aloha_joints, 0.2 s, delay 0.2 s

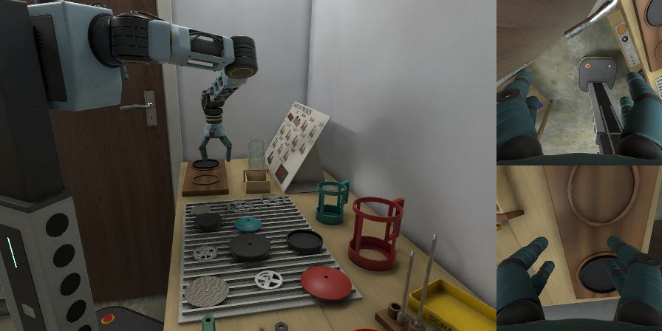R joints 83 41 -111 91 -98 63 120, 485 -194 851, 2 0 -100, -40 91 -1, 73, tips 19 -47 133, 19 43 134, -19 44 134, -19 -44 134. L joints 116 59 -96 117 -71 98 -32, 403 217 1149, 0 0 -100, 0 -100 0, 112, tips 19 66 131, 19 -66 131, -19 -66 131, -19 66 131. Torso joints 759. Base. Camera -520 -789 1201, 86 40 -32, 41 -91 -1
[2.027, 1.035, -1.683, 2.037, -1.236, 1.715, -0.557, 1.00, 0.019, 0.066, 0.131, 0.019, -0.066, 0.131, -0.019, -0.066, 0.131, -0.019, 0.066, 0.131, 1.443, 0.708, -1.944, 1.589, -1.708, 1.107, 2.089, 0.66, 0.019, -0.047, 0.133, 0.019, 0.043, 0.134, -0.019, 0.044, 0.134, -0.019, -0.044, 0.134, 0.759, 0.000, 0.000, 0.000]

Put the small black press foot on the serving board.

[2.027, 1.034, -1.684, 2.036, -1.237, 1.716, -0.557, 1.00, 0.019, 0.066, 0.131, 0.019, -0.066, 0.131, -0.019, -0.066, 0.131, -0.019, 0.066, 0.131, 1.456, 1.096, -1.996, 1.877, -1.811, 1.082, 2.227, 0.85, 0.019, -0.056, 0.131, 0.019, 0.056, 0.131, -0.019, 0.056, 0.131, -0.019, -0.056, 0.131, 0.759, 0.000, 0.000, 0.000]
